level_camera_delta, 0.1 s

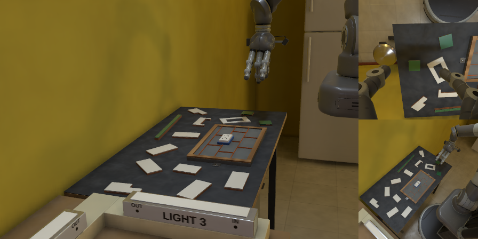R 328 289 1535, -1 100 -3, -42 -3 -91, 97, tips 0 -67 176, 30 124 157, 0 53 178, -30 124 157. Base. Camera 462, -1 29 96, 100 5 0

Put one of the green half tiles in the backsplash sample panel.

R486542509500498500481t500509500i500500500m500488492r500500500
